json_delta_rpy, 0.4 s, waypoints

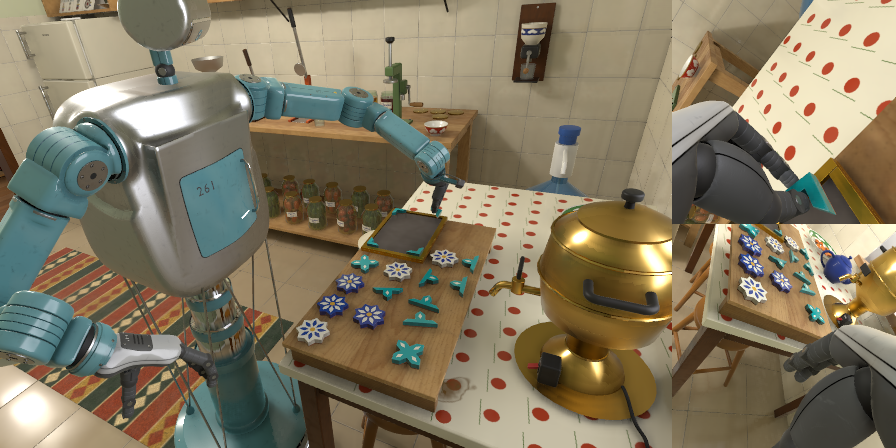R 307 -369 196, 0 0 -100, 57 82 0, 96, tips 15 -12 123, 21 106 124, 4 106 125. L 491 490 120, -14 0 -99, -2 -100 0, 0, tips 15 -36 125, 16 -57 126, 6 -44 67. Base. Camera 750 -607 694, -42 77 -48, 89 45 -8

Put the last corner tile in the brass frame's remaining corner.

{"right": {"position": {"x": 0.1, "y": -0.2, "z": 0.0}, "rotation": {"roll": -0.1, "pitch": -0.5, "yaw": 0.2}, "thumb": {"thumb_x": -0.1, "thumb_y": 0.1, "thumb_z": 0.0}, "index": {"index_x": 0.0, "index_y": -0.1, "index_z": 0.0}}, "left": {"position": {"x": 0.4, "y": -0.4, "z": -2.0}, "rotation": {"roll": 0.7, "pitch": -0.5, "yaw": 1.0}, "thumb": {"thumb_x": 0.8, "thumb_y": -6.5, "thumb_z": -1.8}, "index": {"index_x": 0.7, "index_y": 5.2, "index_z": -1.2}, "middle": {"middle_x": -0.1, "middle_y": 0.1, "middle_z": -0.3}}, "base": {"forward": -0.3, "left": -0.3, "turn_left": 0.0}}
